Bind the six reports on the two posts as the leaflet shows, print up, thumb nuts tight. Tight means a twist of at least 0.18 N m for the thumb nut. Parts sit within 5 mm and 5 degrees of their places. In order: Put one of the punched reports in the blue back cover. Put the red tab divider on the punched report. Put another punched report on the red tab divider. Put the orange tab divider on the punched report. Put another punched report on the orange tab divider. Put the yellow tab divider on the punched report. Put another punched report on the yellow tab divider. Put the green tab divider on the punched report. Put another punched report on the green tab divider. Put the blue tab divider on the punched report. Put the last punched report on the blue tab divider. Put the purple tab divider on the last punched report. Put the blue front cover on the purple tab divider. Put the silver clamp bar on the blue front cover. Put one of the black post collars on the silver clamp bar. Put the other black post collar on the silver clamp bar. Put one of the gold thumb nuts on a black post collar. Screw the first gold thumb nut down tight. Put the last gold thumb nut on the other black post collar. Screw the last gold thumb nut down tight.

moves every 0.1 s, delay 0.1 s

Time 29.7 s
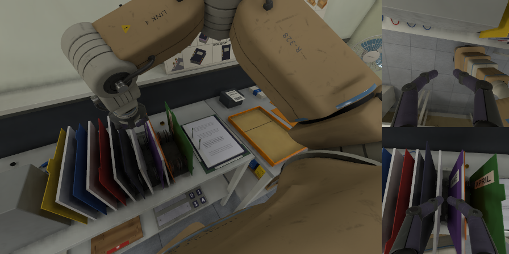C546 R451588336478586545590500545007t500488647i500511647e512503319 L373565228500600500580500560030t500524646i500477647e390491176 E463546

hold
hold
hold
B501504500
B503515500
B506530500
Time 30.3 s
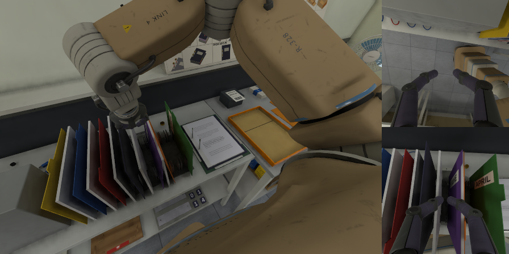C546 R451588336478587545590500545007t500488647i500511647e510503318 L372565228500600500580500560030t500524646i500477647e388491175 E463546

B508543500
R496499496501500499500 B510549500
B510551500
B509546500
B506534500
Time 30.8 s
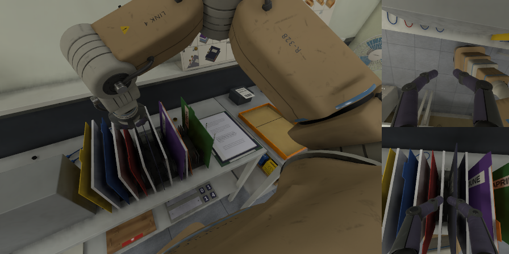C546 R451588336478586546590499545007t500488647i500511647e510503318 L373566228500600500580500560030t500524646i500477647e389491176 E463546

B503517500
hold
hold
hold
hold
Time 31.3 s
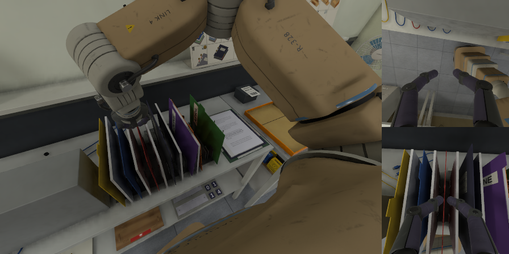C546 R451588336478586545590500544007t500488647i500511647e511503319 L373564228500600500580501560030t500524646i500477647e390491176 E463546

hold
hold
hold
hold
hold
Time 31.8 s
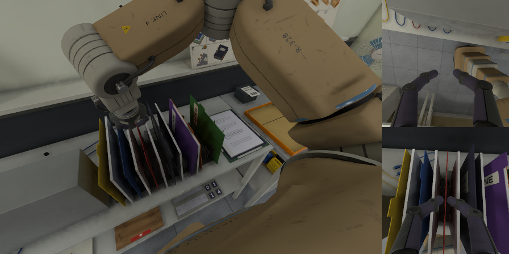C546 R451588336478586545590499544007t500488647i500511647e512503319 L373565228500600500580500560030t500524646i500477647e390491176 E463546

R501503501
R501506502
R501504501499501501500
hold
R502499500500500500500
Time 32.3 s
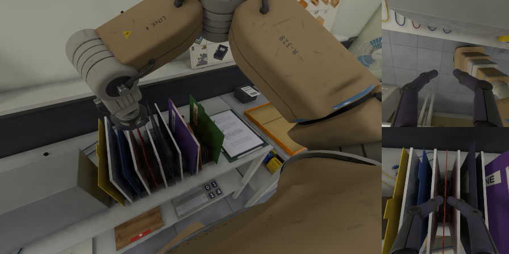C546 R451590336478587545590500544007t500488647i500511647e512505320 L373565228500600500580500560030t500524646i500477647e390491176 E463546

hold
hold
R502509500
R503519500
R503521500
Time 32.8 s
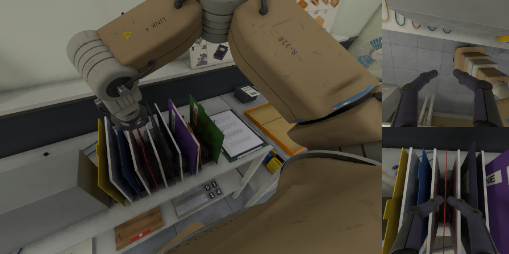C546 R451593337478587545590500544007t500488647i500511647e510507321 L373565228500600500580500560030t500524646i500477647e390491176 E463546

R502517500t500502499i500499499
R501510500t500505498i500494498
R501505499t500501500i500499500
R502502499t500503499i500496499
Rt500503498i500496498
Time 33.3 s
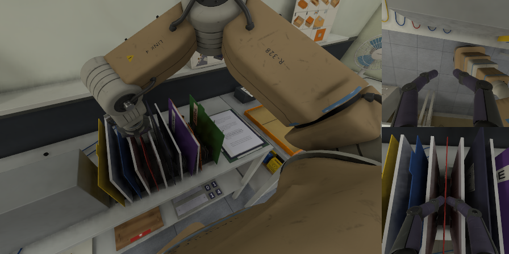C546 R451600336478587545590500544001t500490646i500508646e509511321 L373565228500600500580500560030t500524646i500477647e390491176 E463546

Rt500504498i500495498
Rt500507497i500490495
Rt500512495i500484492
Ri500483492
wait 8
R502491499
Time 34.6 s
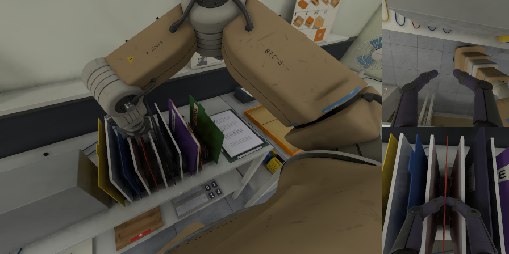C546 R451600337478587545590500544000t500493645i500506645e509511321 L373565228500600500580500560030t500524646i500477647e390491176 E463546

R502481499
R502471499
R502463500t500513494i500482490
R501455500t500515492i500479488e511474490
R501450499t500517491i500476486e512468483
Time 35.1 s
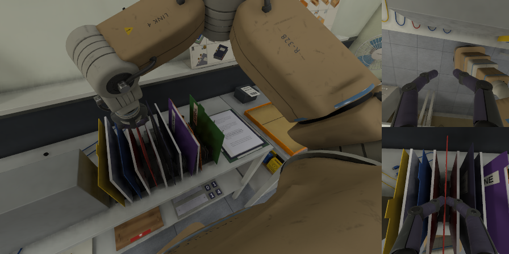C546 R451584336478587545590500544000t500493645i500506645e513501319 L373565228500600500580500560030t500524646i500477647e390491176 E463546

R502456499t500519489i500473483e510473483
R502465499t500520489i500471482e508482487
R501470500500500500500i500471481
R501471500
R502470500e505486487
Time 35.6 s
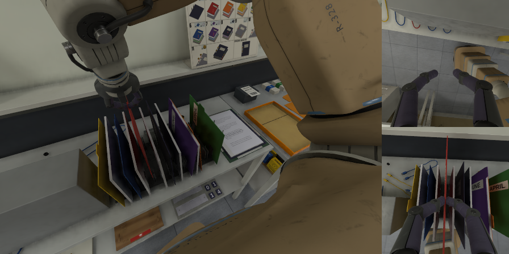C546 R451566336478587545590500544000t500494645i500506645e518491313 L373565228500600500580500560030t500524646i500477647e390491176 E463546

R502470500e505484484
R502471499e503487485
R502471499
R502470500
R502470500
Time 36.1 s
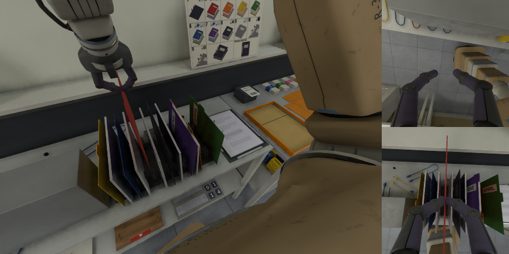C546 R451549336478587545590500544000t500494645i500506645e521483304 L373565228500600500580500560030t500524646i500477647e390491176 E463546

R502471500
R502473499
R502482499
hold
hold
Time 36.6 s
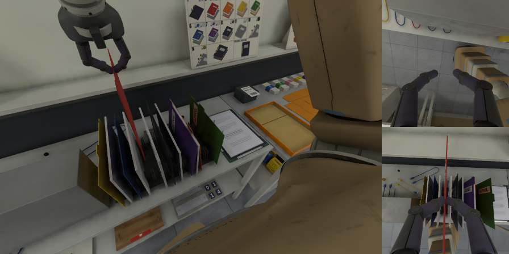C546 R451539336478587545590500544000t500494645i500506645e522481300 L373565228500600500580500560030t500524646i500477647e390491177 E463546

hold
hold
hold
R502499500
hold
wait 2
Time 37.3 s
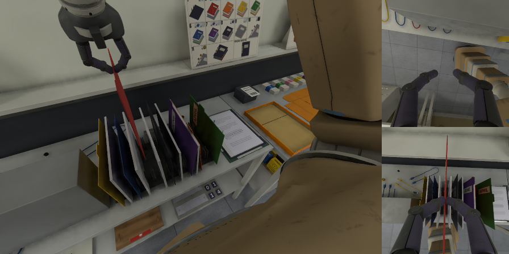C546 R451539336478587545590500544000t500494645i500506645e522481299 L373565228500600500580500560030t500524646i500477647e390491176 E463546

B499496500
B497485500
B494471500
R508499502 B492459500
B491452500
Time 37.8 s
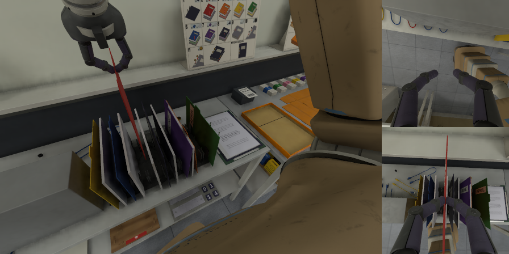C546 R452539337478587545590500544000t500494645i500506645e524480301 L374565229500600500580500560030t500524646i500477647e392491178 E463546

B491452501
B492457501
B494467500
B497484500
hold
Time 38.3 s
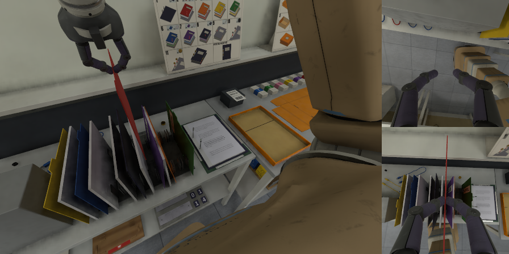C546 R451539336478587545590501544000t500494645i500506645e519481298 L372565228500600500580501560030t500524646i500477647e388491175 E463546

hold
hold
hold
hold
hold
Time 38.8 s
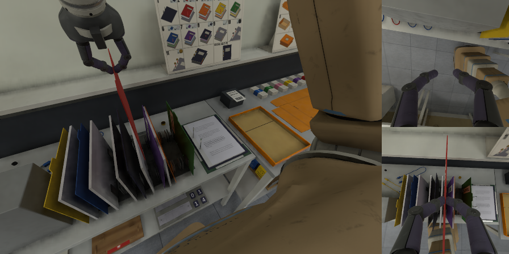C546 R451539336478587545590500544000t500494645i500506645e522481300 L373565228500600500580500560030t500524646i500477647e390491176 E463546

hold
hold
hold
R514500505499500503500
R525501511497500506500
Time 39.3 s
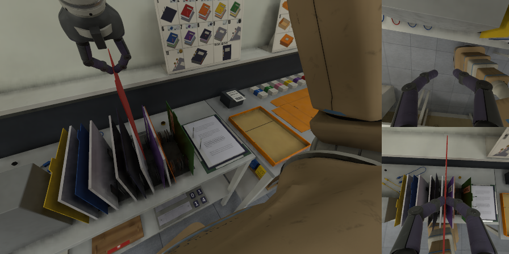C546 R453539337477586545590501544000t500494645i500506645e525480302 L373565228500600500580500560030t500524646i500477647e390491177 E463546

R530501514496500508500
R529502513496500508500
R527502511496500508500
R526501511496500507500
R527501512496500507500
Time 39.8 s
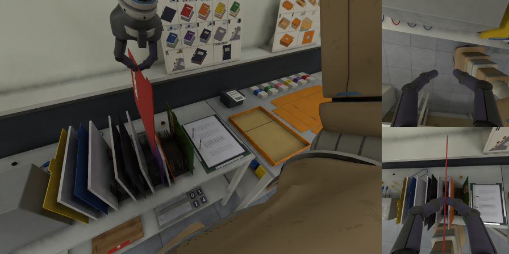C546 R467541344464585538588518543000t500494645i500506645e546482316 L372565228500600500580500560030t500524646i500477647e390491176 E463546

R528502513496500507500
R528502512496500507500
R529502512496500508500
R528502512496500507500
R527502512497500507500
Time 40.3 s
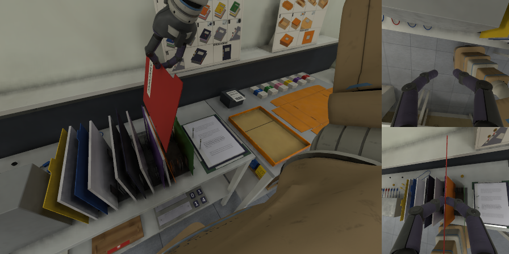C546 R479543350453582533585532542000t500494645i500506645e564489324 L372565228500600500580500560030t500524646i500477647e390491176 E463546

R527501512497500507500
R527501512496500507500e534521503
R526502512496500507500
R527502512496501507500
R527502511496501507500
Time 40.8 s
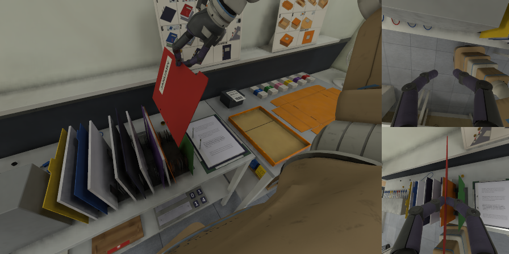C546 R494544358441576527579547539000t500494645i500506645e587503327 L372565228500600500580500560030t500524646i500477647e389491176 E463546

R527503511496500508500
R527503511497500508500
R528503512497500507500
R534507516495500510500
R540513519494500513500
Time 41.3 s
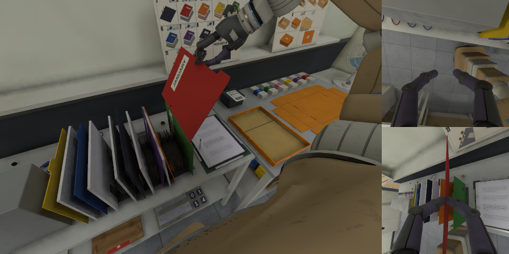C546 R510547365430568521570562534000t500493645i500506645e602522325 L372565228500600500580500560030t500524646i500477647e389491176 E463546

R537524517495500511500
R531534513496500508500
R525542511496501507500
R521544509496501507500
R521545508496500507500
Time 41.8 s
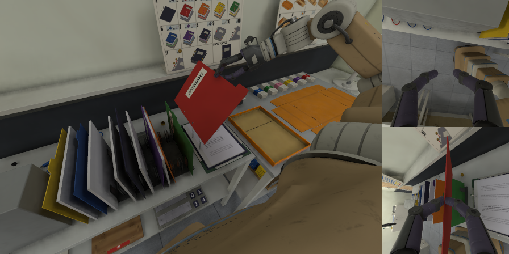C546 R524564373420557516559575529000t500493645i500505645e610540320 L372565228500600500580500560030t500524646i500477647e389491176 E463546

R521546508497500508500
R519542508497501507500
R516538506497501506500e504502494
R510531503499500504500e502497497
R504523500e500497499
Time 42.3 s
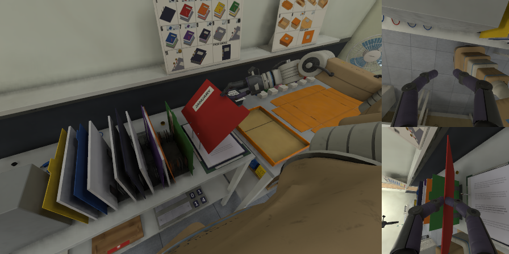C546 R534589377413547513549584524000t500493645i500505644e614548314 L372565228500600500580500560030t500524646i500477647e389491176 E463546

R501511499e500498501
hold
R500498498
hold
hold
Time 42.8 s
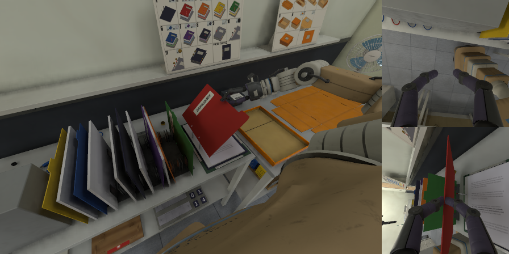C546 R534592378413547513549584524000t500493645i500505644e614547314 L372565228500600500580500560030t500524646i500477647e389491176 E463546

hold
R499497498
R498497498
R498497498
hold
hold
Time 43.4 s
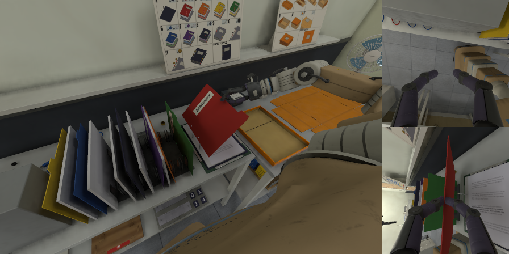C546 R534592377413547513549584524000t500493645i500505644e614547314 L372565228500600500580500560030t500524646i500477647e389491176 E463546

hold
R502502498501499501500
R504506497
R504507498501499501500
R505506500
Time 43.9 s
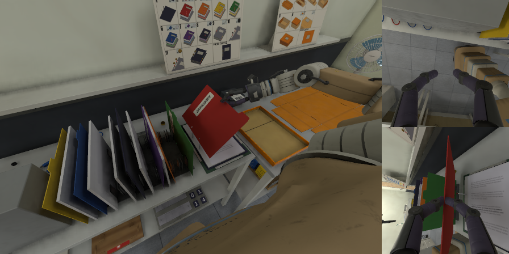C546 R535594377412546512548584526000t500493645i500505644e614548313 L372565228500600500580500560030t500524646i500477647e389491176 E463546

R509509503499500500500e498492506
R513514505498501501500
R515519506498501502500
R517523507498501502500t500521488i500472483
R517526507498501501500
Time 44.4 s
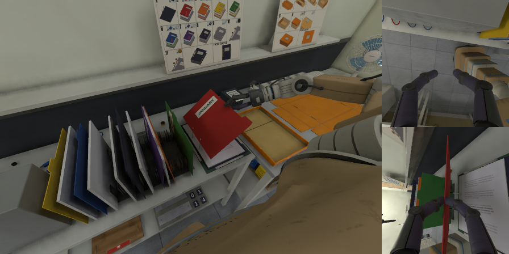C546 R542604381411545511546586522000t500493645i500505644e612545317 L372565228500600500580500560030t500524646i500477647e389491176 E463546

R515525507498501501500
R511521505498501501500e480502521
R508518502499501501500e481513517
R507517500e485521511
R505516499500501501500e487525507
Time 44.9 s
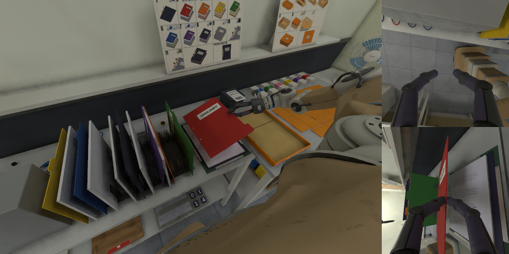C546 R547615383411544510546587519000t500494645i500506645e605547325 L372565228500600500580500560030t500524646i500477647e389491176 E463546

R503515499500500501500i500470481e490526503
R502514499
R501508499
hold
hold
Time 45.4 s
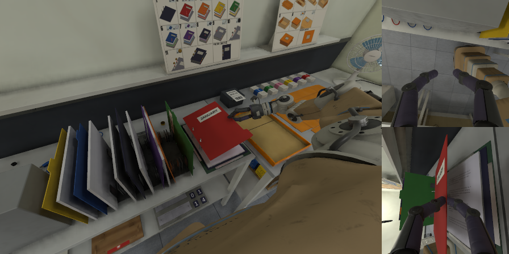C546 R548622384410543510544588519000t500494645i500506645e600558327 L372565228500600500580500560030t500524646i500477647e389491176 E463546

hold
R501508499501501499500
R501518499502500497500
R500521498502500496500
R500521499502500496500
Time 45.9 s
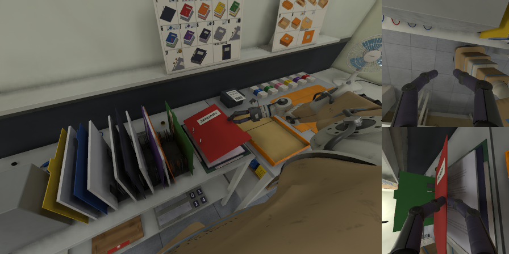C546 R548629384412546511547586520000t500494645i500506645e598562327 L372565228500600500580500560030t500524646i500477647e389491176 E463546

R500521499502500496500
R501521499502500496500
R502517500503500495500
R502513500503500494500
R502506500t500519489i500469479
